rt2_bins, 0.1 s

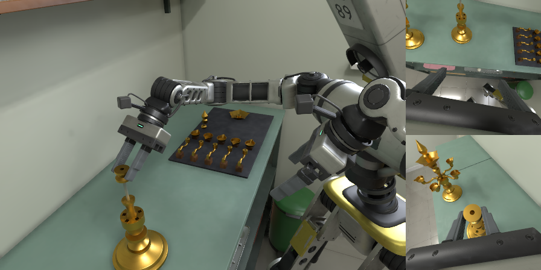R 607 -141 282, 64 41 -65, 56 -83 3, 34. L 313 47 326, 37 -44 -82, -76 -65 0, 110. Base. Camera 593 381 665, -27 -81 -52, -94 34 -3

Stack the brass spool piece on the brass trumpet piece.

0 128 128 125 128 128 128 255 128 128 128 128 128 128 0 128 128 128
